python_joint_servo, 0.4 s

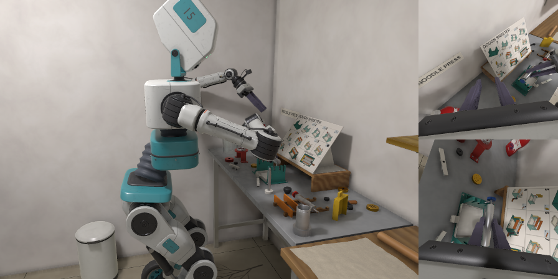R joints 69 25 -83 111 -139 66 -13, 499 53 100, 50 42 -75, 81 9 58, 23. L joints 105 80 -89 111 -81 59 0, 533 313 293, 60 -37 -71, -52 -85 0, 40. Torso joints 257. Base. Camera 0 -1262 536, 15 96 -24, 99 -15 -1
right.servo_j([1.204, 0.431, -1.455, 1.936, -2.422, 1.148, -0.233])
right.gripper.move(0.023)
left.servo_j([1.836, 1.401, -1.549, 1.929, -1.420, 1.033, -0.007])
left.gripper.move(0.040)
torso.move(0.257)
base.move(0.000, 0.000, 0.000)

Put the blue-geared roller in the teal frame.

right.servo_j([1.182, 0.435, -1.463, 1.935, -2.463, 1.133, -0.217])
right.gripper.move(0.000)
